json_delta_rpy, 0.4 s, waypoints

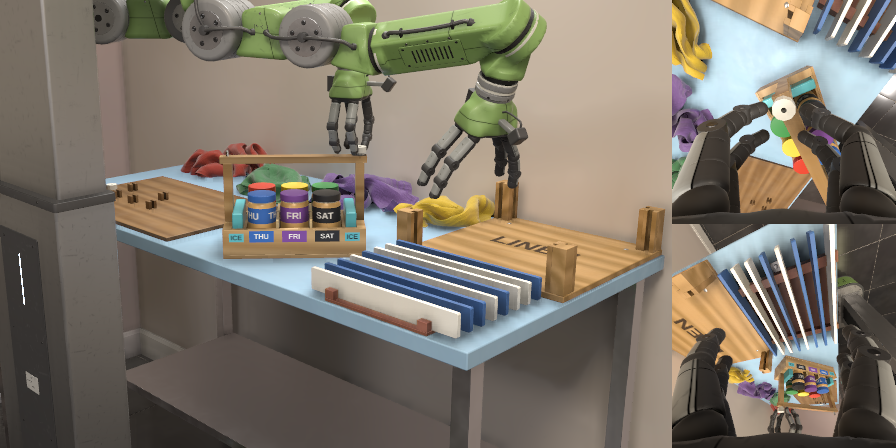R 291 -607 223, 11 33 -94, -95 31 0, 126, tips 18 -74 147, 18 74 147, -18 74 147, -18 -74 147. L 426 -221 210, 0 0 -100, -93 -36 0, 36, tips 18 26 147, 18 -26 147, -18 -25 147, -18 25 147. Base. Camera -818 -1402 532, 69 67 -27, 70 -71 0

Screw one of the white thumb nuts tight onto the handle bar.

{"right": {"position": {"x": -0.1, "y": 0.0, "z": 0.1}, "index": {"index_x": 0.0, "index_y": -0.1, "index_z": 0.0}, "middle": {"middle_x": 0.0, "middle_y": -0.1, "middle_z": 0.0}, "ring": {"ring_x": 0.0, "ring_y": 0.1, "ring_z": 0.0}}, "left": {"position": {"x": -9.9, "y": -9.7, "z": -0.1}, "rotation": {"roll": 0.2, "pitch": 0.0, "yaw": 45.8}, "thumb": {"thumb_x": 0.0, "thumb_y": 0.1, "thumb_z": 0.0}, "index": {"index_x": 0.0, "index_y": 0.3, "index_z": -0.1}, "middle": {"middle_x": 0.0, "middle_y": -0.3, "middle_z": 0.1}, "ring": {"ring_x": 0.0, "ring_y": 0.3, "ring_z": 0.1}}}
